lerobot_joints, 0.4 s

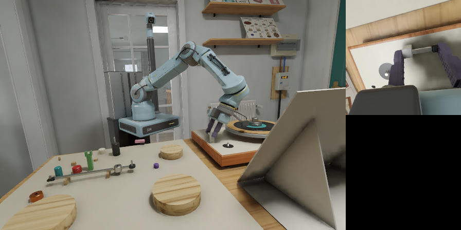R joints -20 57 -29 79 -19 73 99, 629 -37 88, -23 -39 -89, -86 51 0, 48. Torso joints 591. Base. Camera 968 -548 287, -73 65 -19, 67 74 -5
{"j1.pos": -19.7, "j2.pos": 57.3, "j3.pos": -29.2, "j4.pos": 79.0, "j5.pos": -18.8, "j6.pos": 72.8, "j7.pos": 99.3, "grip.pos": 66, "t1.pos": 591.1, "forward.pos": 0.0, "left.pos": 0.0, "turn_left.pos": 0.0}

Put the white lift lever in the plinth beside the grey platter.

{"j1.pos": -19.7, "j2.pos": 57.3, "j3.pos": -29.2, "j4.pos": 78.9, "j5.pos": -18.8, "j6.pos": 72.8, "j7.pos": 99.3, "grip.pos": 80, "t1.pos": 591.1, "forward.pos": -0.1, "left.pos": -0.1, "turn_left.pos": 0.0}
